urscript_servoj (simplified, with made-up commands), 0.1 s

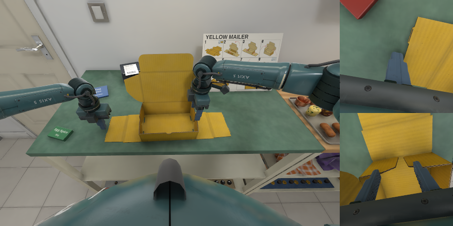R joints 86 27 -99 84 -94 78 -37, 513 -110 86, 4 0 -100, -100 -9 -4, 62. L joints 77 52 -98 89 -97 72 -138, 481 298 22, -1 0 -100, 6 -100 0, 0. Torso joints 459. Base. Head 0 48. Camera 105 1 525, 67 0 -74, 0 -100 0
right: servoj([1.4984, 0.4655, -1.7228, 1.4670, -1.6420, 1.3592, -0.6456])
right: rq_move(111)
left: servoj([1.3509, 0.9076, -1.7155, 1.5528, -1.6969, 1.2573, -2.4102])
left: rq_move(255)
set_torso([0.459])
set_base([0.000, 0.000, 0.0000])
set_head([0.0000, 0.8368])

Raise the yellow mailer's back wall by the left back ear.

right: servoj([1.4653, 0.4584, -1.7397, 1.4437, -1.6380, 1.3463, -0.6690])
right: rq_move(102)
left: servoj([1.3342, 0.8867, -1.7184, 1.5309, -1.7041, 1.2418, -2.4085])
set_torso([0.457])
set_base([0.000, 0.000, -0.0003])
set_head([-0.0010, 0.8347])
